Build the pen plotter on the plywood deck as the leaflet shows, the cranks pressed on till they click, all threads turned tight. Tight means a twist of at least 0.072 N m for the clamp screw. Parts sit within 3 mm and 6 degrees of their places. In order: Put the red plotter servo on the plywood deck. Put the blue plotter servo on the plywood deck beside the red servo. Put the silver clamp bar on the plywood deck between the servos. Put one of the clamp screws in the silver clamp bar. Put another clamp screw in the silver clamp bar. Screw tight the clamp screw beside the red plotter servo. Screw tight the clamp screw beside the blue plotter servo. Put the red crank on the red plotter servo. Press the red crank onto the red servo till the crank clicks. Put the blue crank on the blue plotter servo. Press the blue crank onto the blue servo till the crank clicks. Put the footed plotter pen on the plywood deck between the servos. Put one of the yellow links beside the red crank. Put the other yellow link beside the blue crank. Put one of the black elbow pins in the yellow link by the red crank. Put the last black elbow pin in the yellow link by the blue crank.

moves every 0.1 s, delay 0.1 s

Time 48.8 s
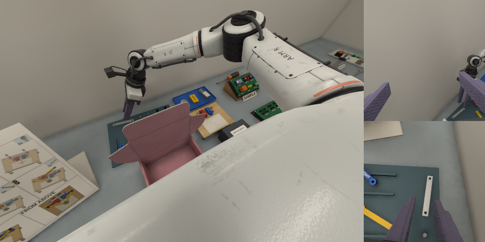C553 R428612340454587483468501595034e530532335 L393500273510528595598513485128e377548175 E470554

R492502500
hold
hold
hold
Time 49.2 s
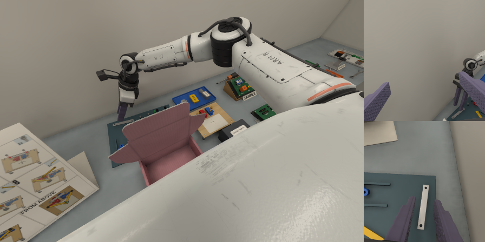C553 R426613340453587484468500595034e528533334 L393500273511528595598513485128e377548175 E470554

R498508500
R495517500
R493522498
R493521499
